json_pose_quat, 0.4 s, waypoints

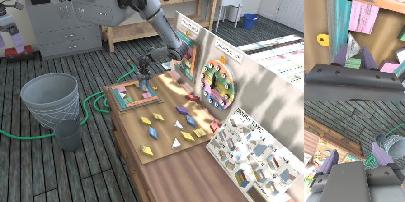R 529 -77 635, 0 0 -100, 0 -100 0, 94. L -160 157 65, 1 -1 -100, 75 -67 2, 39. Base. Camera 1057 757 1034, -71 -31 -63, -41 91 1
{"right": {"position": [0.529, -0.077, 0.635], "rotation": [0.000, -1.000, 0.000, 0.000], "gripper": 0.094}, "left": {"position": [-0.160, 0.157, 0.065], "rotation": [0.009, 0.913, 0.408, 0.002], "gripper": 0.039}, "base": [0.000, 0.000, 0.000]}

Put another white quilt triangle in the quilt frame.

{"left": {"position": [-0.162, 0.159, 0.049], "gripper": 0.049}}
